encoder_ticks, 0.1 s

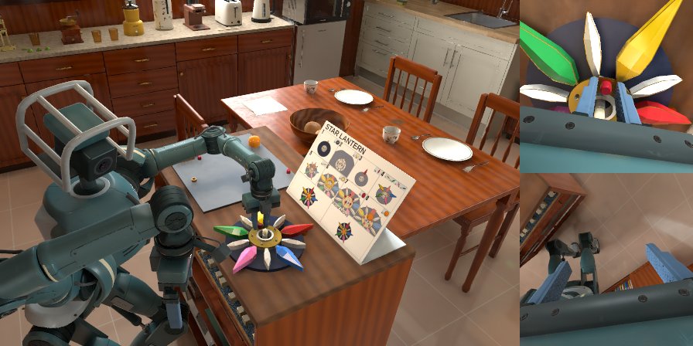R joints 2 134 25 97 -42 105 -157, 330 -349 280, 0 0 -100, 0 -100 0, 110. L joints 97 34 -85 94 -84 98 -7, 480 140 44, 0 1 -100, 92 39 0, 26. Torso joints 252. Base. Camera 470 -877 911, 0 83 -55, 100 1 2
2068,3567,2335,3148,1574,3240,260,110,3147,2438,1075,3115,1093,3165,1968,26,252,0,0,2048

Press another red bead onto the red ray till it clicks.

2069,3567,2335,3148,1574,3240,260,110,3152,2436,1078,3112,1098,3171,1968,26,252,0,0,2048
